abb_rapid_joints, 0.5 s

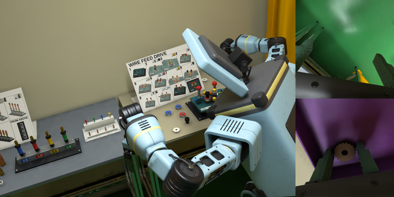R joints 131 85 -110 81 -88 81 31, 432 -632 16, 0 0 -100, -57 -82 0, 42. L joints 27 109 25 116 117 -100 33, 373 421 248, 0 0 -100, 0 100 0, 110. Torso joints 359. Base. Camera -248 1123 1118, 51 -67 -54, -84 -53 -14
T_ROB_R: MoveAbsJ [131.3,84.8,-110.0,81.2,-87.6,81.0,30.7], vmax, fine, tool0;
T_ROB_R: g_MoveTo 42.1;
T_ROB_L: MoveAbsJ [27.4,109.4,24.9,115.7,117.1,-99.7,33.0], vmax, fine, tool0;
T_ROB_L: g_MoveTo 110.0;
Set_torso [359.0];
Set_base [0.0,0.0,0.0];

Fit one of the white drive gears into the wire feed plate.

T_ROB_R: MoveAbsJ [133.2,80.6,-105.2,78.9,-86.6,88.5,51.0], vmax, fine, tool0;
T_ROB_L: MoveAbsJ [27.2,109.5,24.9,115.6,117.1,-99.6,32.9], vmax, fine, tool0;
Set_base [0.0,-0.1,0.0];
